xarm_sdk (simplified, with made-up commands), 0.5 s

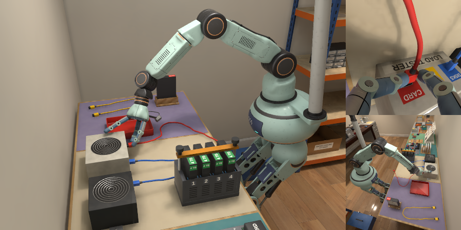R 650 139 58, 34 51 -79, 23 77 59, 78, tips 0 0 143, 13 25 154, -98 56 127. Base. Camera 693 1175 757, -17 -85 -49, -98 21 -2
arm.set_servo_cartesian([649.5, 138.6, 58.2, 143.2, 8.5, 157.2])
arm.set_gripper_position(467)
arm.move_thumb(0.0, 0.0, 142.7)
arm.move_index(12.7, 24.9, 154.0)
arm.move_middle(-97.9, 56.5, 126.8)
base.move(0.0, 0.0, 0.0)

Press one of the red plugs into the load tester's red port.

arm.set_servo_cartesian([654.9, 138.4, 58.0, 143.2, 8.4, 157.1])
arm.set_gripper_position(379)
arm.move_thumb(0.0, 10.4, 135.9)
arm.move_index(-1.9, 2.0, 146.5)
arm.move_middle(-97.9, 56.3, 127.0)
base.move(0.1, 0.0, 0.0)
